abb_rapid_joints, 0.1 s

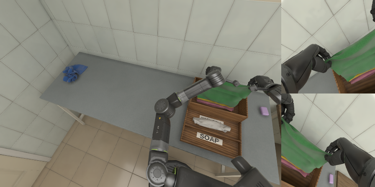R joints 120 35 -97 80 75 -62 46, 655 -164 307, 26 4 -97, 96 9 26, 3, tips 16 41 122, 21 60 125, 4 59 125, -12 55 122, -28 57 109. L joints 95 12 -57 70 41 -84 42, 672 45 292, 25 -3 -97, -96 8 -26, 7, tips 16 -41 121, 21 -62 125, 4 -63 125, -12 -58 121, -28 -60 109. Torso joints 255. Base. Camera 8 235 1010, 48 25 -84, 36 -93 -7
T_ROB_R: MoveAbsJ [120.2,34.9,-97.1,80.0,75.0,-61.5,46.1], vmax, fine, tool0;
T_ROB_R: g_MoveTo 3.1;
T_ROB_R: Set_thumb [16.0,41.4,122.3];
T_ROB_R: Set_index [21.2,59.8,125.0];
T_ROB_R: Set_middle [3.6,59.2,124.6];
T_ROB_R: Set_ring [-12.2,54.7,121.6];
T_ROB_R: Set_little [-27.6,57.1,109.2];
T_ROB_L: MoveAbsJ [95.3,12.3,-56.8,70.0,41.5,-83.5,41.7], vmax, fine, tool0;
T_ROB_L: g_MoveTo 6.7;
T_ROB_L: Set_thumb [16.4,-41.0,121.5];
T_ROB_L: Set_index [20.9,-62.2,125.0];
T_ROB_L: Set_middle [3.9,-63.0,124.9];
T_ROB_L: Set_ring [-12.4,-57.9,121.2];
T_ROB_L: Set_little [-27.9,-59.9,109.3];
Set_torso [254.9];
Set_base [0.0,0.0,0.0];

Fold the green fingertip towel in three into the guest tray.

T_ROB_R: MoveAbsJ [119.2,34.2,-97.2,78.6,73.7,-60.0,46.0], vmax, fine, tool0;
T_ROB_R: g_MoveTo 0.0;
T_ROB_R: Set_thumb [17.2,51.4,118.4];
T_ROB_R: Set_index [20.7,52.1,122.0];
T_ROB_R: Set_middle [3.8,56.2,123.3];
T_ROB_R: Set_ring [-12.2,55.4,121.6];
T_ROB_R: Set_little [-27.5,57.1,109.2];
T_ROB_L: MoveAbsJ [94.7,12.5,-57.1,70.2,40.6,-82.2,41.6], vmax, fine, tool0;
T_ROB_L: g_MoveTo 0.0;
T_ROB_L: Set_thumb [16.4,-48.8,118.5];
T_ROB_L: Set_index [20.4,-54.0,122.5];
T_ROB_L: Set_middle [4.1,-59.5,123.8];
T_ROB_L: Set_ring [-12.5,-58.3,121.2];
T_ROB_L: Set_little [-27.9,-60.3,109.3];
Set_base [0.1,0.2,0.0];
